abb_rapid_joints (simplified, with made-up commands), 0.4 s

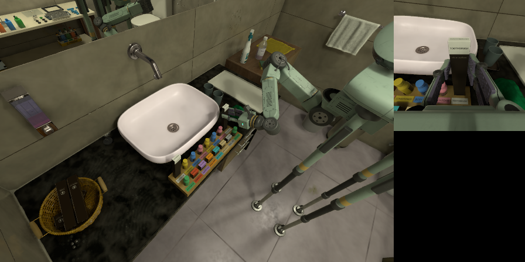R joints -9 112 -96 133 -131 115 120, 537 382 168, 91 18 -36, 22 -97 8, 36. Torso joints 618. Base. Camera 122 962 864, 46 -42 -78, -60 -80 7
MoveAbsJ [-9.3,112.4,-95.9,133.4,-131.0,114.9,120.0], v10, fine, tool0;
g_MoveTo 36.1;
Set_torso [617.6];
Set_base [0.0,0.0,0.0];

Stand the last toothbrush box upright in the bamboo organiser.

MoveAbsJ [-14.2,119.5,-105.8,138.3,-131.0,115.1,136.3], v100, fine, tool0;
g_MoveTo 32.2;
Set_base [0.0,0.1,0.0];
